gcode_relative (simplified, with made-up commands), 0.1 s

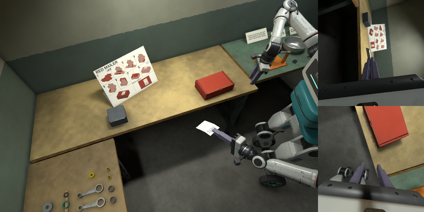R 353 -204 952, 14 0 -99, -1 -100 0, 45. L 618 234 980, 72 -65 -23, 17 -16 97, 0. Base. Camera 791 756 1895, 14 -58 -80, -99 -14 -7

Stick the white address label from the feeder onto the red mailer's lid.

T2 G91 G1 X-4.2 Y-24.0 Z0.5 A0.2 B0.0 C-0.7 S0.0
